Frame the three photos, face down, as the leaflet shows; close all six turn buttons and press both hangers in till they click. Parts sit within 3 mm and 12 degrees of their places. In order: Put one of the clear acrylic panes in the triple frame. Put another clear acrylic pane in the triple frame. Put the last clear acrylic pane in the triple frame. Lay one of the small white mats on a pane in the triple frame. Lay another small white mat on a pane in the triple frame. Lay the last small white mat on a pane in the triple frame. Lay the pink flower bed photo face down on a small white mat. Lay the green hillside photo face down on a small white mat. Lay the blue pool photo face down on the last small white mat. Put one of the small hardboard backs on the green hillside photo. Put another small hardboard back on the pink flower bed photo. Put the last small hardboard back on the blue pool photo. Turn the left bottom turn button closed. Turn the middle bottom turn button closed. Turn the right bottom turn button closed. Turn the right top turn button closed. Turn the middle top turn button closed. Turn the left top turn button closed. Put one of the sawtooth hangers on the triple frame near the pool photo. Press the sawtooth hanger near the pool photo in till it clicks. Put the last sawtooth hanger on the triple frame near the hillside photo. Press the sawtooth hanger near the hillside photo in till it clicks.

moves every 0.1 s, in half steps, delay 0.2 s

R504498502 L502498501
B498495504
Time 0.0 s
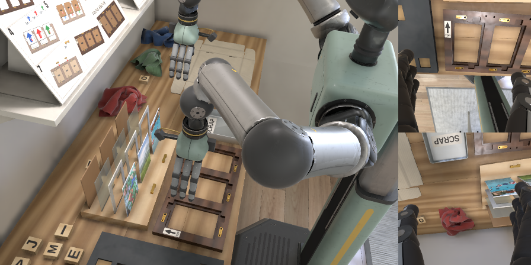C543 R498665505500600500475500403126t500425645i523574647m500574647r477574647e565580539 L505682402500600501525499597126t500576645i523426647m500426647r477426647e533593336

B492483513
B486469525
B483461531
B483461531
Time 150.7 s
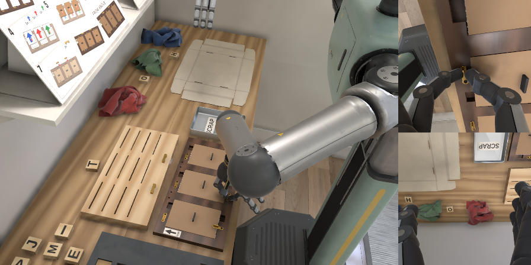C543 R513640545500600500485500401126t500425645i523574647m500574647r477574647e584556570 L537734423502600499415502553000t500509644i523399631m500492646r477399631e533629359

L495500506500588500500i500506505m500531480r500506505e487484518
L494500508500588500500i500507505r500507505e488488521
L496500509502586501500r500507505e489488517
L495500511502586501500i500504503r500507504
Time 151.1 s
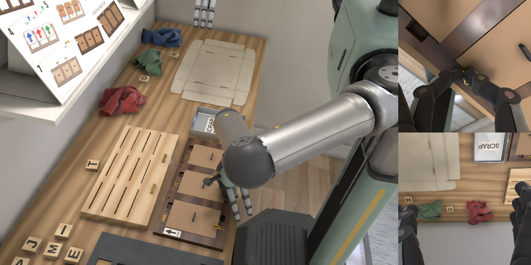C543 R513640545500600500485500401126t500425645i523574647m500574647r477574647e584556570 L536734425501600498463502593000t500508644i523407637m500493646r477406636e531626362

L497500512502588501500i500505503r500507504
L498500513501586503500i500505503r500507504
L501500512501582503500i500502501r500507504
L500500509502560501500i500502501r500507503
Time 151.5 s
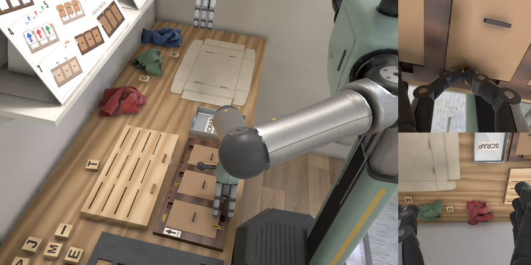C543 R513640545500600500485500401126t500425645i523574647m500574647r477574647e584556570 L535734427500600498525502597000t500508644i523413641m500493646r477414641e529623366

L502500505502532501500t500481489i500503501
L504500502502520501500
L504500502500520500500
L504500502500520500500i500504502r500501501
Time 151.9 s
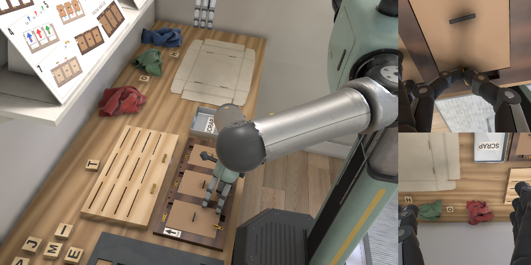C543 R513640545500600500485500401126t500425645i523574647m500574647r477574647e584556570 L534734429498600498554502584000t500508644i523417643m500493646r477421644e528622368

L504500502501518498500i500505502
L504500502503512499500
hold
hold
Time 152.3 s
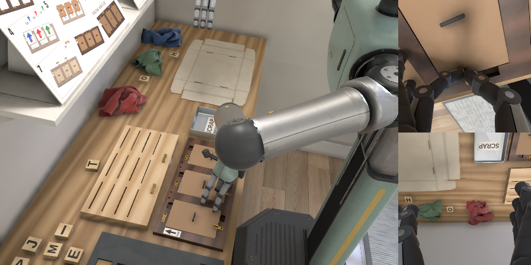C543 R513640545500600500485500401126t500425645i523574647m500574647r477574647e584556570 L535734429498600498563502578000t500508644i523421645m500492646r477422645e527622369

hold
L502500501500492500500t500485493m500525486
L502500501500484500500t500495498m500509496
L502498501500474500500t500501500m500499500e499500502
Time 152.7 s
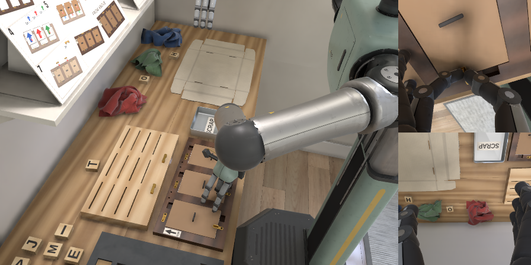C543 R513640545500600500485500401126t500425645i523574647m500574647r477574647e584556570 L535734429498600498561502579000t500508644i523422645m500492646r477422645e527622369

L502498501502466501500
L502498501502462501500t500501500
L502494501500460500500t500501500m500500499
L502486501500462500500t500504500m500498500
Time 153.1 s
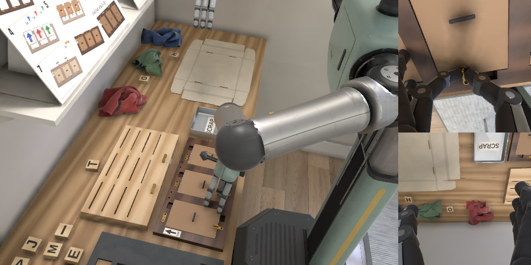C543 R513640545500600500485500401126t500425645i523574647m500574647r477574647e584556570 L535734429499600498542502591002t500509644i523422645m500490647r477422645e528623368

L504480506500462500500t500505500m500496500
L510476520500452500500t500504500m500497500
L516476535500438500500t500503501i500489494m500497500r500489494
L522484546500418500500t500503501i500483491r500484491e486508542
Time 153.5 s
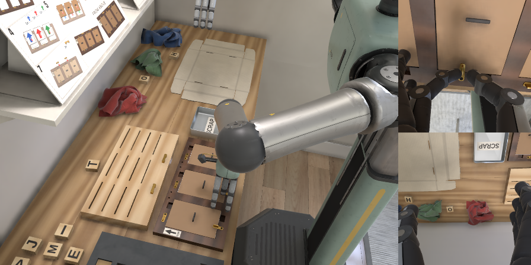C543 R513640545500600500485500401126t500425645i523574647m500574647r477574647e584556570 L535730431499600498511502599008t500513644i523422645m500487646r477422645e527623369

L525492554500404500500r500480488
L525498557500400500500i500487491r500485490e487518558
L526498560500398500500t500502500i500490492r500490492e485506566
L525498557500402500500r500495495e489508559
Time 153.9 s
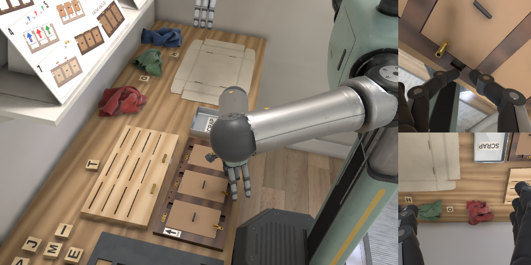C543 R513640545500600500485500401126t500425645i523574647m500574647r477574647e584556570 L540728442501600499447502585012t500515645i523406636m500486646r477403634e525626379

L525502553500404500500r500497497e490498562
L521508539500424500500i500497498r500496496e493498550
L514508527500450500500r500496496
L507506512500474500500
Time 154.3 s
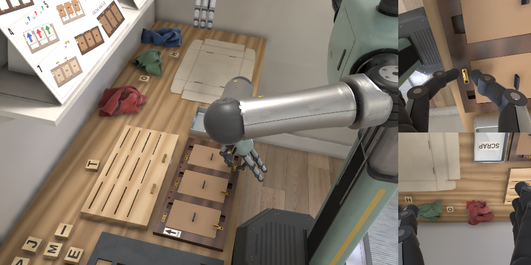C543 R513640545500600500485500401126t500425645i523574647m500574647r477574647e584556570 L545729454502600499406502534013t500516645i523398630m500485646r477402633e522626392

hold
Li500499499
hold
L501500498t500499500m500501500
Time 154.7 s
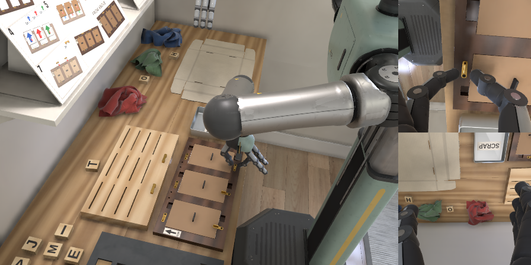C543 R513640545500600500485500401126t500425645i523574647m500574647r477574647e584556570 L546730455502600499403502523013t500517645i523399630m500485646r477402633e522627394

L501508498t500496500m500505500
L502518496503500499500
L502520496503502499500t500496500m500505500
L502516496500506500500t500496500m500505500
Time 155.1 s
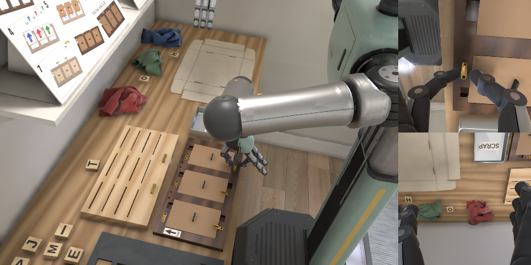C543 R513640545500600500485500401126t500425645i523574647m500574647r477574647e584556570 L546732455502600500403502523008t500514645i523399630m500488647r477402633e523628393

L503508499500510500500t500496500m500505500
L502502501502514501500t500496500m500505500
L500502500502522501500t500496500m500501500
L497502501500534500500t500496498i500499499m500507497r500496496
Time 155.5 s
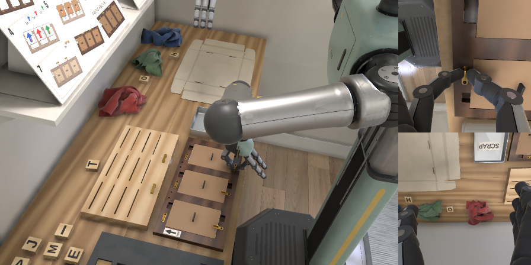C543 R514640545500600500485500401126t500425645i523574647m500574647r477574647e584556570 L546733455502600500405502530001t500511645i523399630m500492647r477402633e523629393

L495504502500556500500t500488494i500502501m500519490r500498499
L492504503500576500500t500481489i500505504m500531481r500501501
L491502505500586500500t500479488i500507506m500533479r500504503e494476522
L495502506502588501500i500506504m500531480r500507505e496476527
